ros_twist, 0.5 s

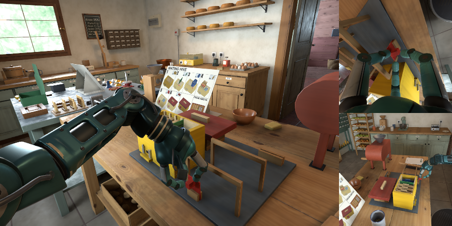R 373 179 98, 30 14 -94, -79 60 -17, 28, tips 0 -22 152, 19 11 152, -19 11 153. Base. Camera 247 -202 429, 22 91 -36, 97 -25 -6

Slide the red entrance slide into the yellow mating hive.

twist: {linear: {x: 0.000, y: -0.001, z: -0.048}, angular: {x: 0.00, y: 0.00, z: 0.02}}
gripper: {position: 0.029}
thumb: {thumb_x: 0.000, thumb_y: 0.000, thumb_z: 0.000}
index: {index_x: 0.000, index_y: 0.000, index_z: 0.000}
middle: {middle_x: 0.000, middle_y: 0.000, middle_z: 0.000}
cmd_vel: {linear: {x: 0.000, y: 0.000}, angular: {z: 0.000}}
